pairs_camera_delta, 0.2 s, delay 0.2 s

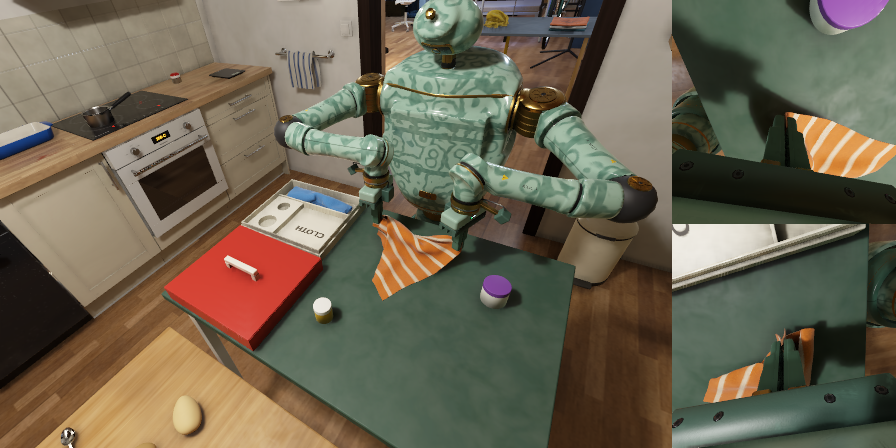R 119 -17 957, 10 77 63, 55 -57 61, 3. L 311 52 847, 10 76 65, -81 44 -39, 2. Base. Camera 681, -10 -76 -64

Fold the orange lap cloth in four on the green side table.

R: position x=+32 y=+11 z=+31 rotation rx=+0.4 ry=+0.2 rz=-0.3 grip=+23 | L: position x=+31 y=+18 z=+38 rotation rx=+0.2 ry=+2.0 rz=+1.7 grip=+1 | base forward=+0 left=+0 turn_left=+0.0
